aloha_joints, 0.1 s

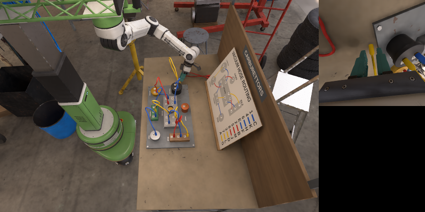R joints -69 70 116 94 89 77 -22, 695 165 49, -35 -25 -90, -4 -96 28, 24. Torso joints 561. Base. Camera 593 -786 1125, -5 55 -84, 100 0 -7
[-1.200, 1.222, 2.032, 1.644, 1.560, 1.348, -0.384, 0.26, 0.561, 0.000, 0.000, 0.000]

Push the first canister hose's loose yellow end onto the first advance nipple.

[-1.204, 1.176, 2.047, 1.619, 1.602, 1.333, -0.379, 0.26, 0.563, 0.000, 0.000, 0.000]
